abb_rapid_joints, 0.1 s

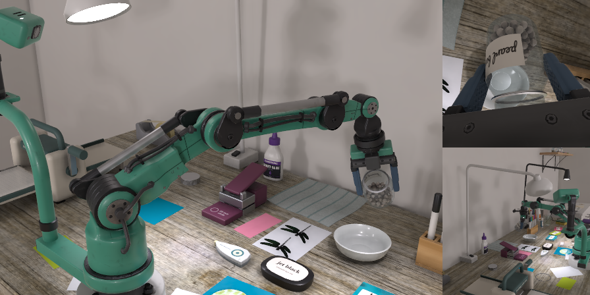R joints 22 64 90 -3 74 131, 486 -208 860, 23 -15 -96, 44 -87 24, 59. Camera -388 -565 1294, 70 62 -37, 66 -75 0
MoveAbsJ [22.2,63.8,90.1,-3.3,74.1,130.6], vmax, fine, tool0;
g_MoveTo 59.4;

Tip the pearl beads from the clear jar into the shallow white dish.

MoveAbsJ [23.7,57.3,99.7,2.1,68.9,130.1], vmax, fine, tool0;
g_MoveTo 54.6;
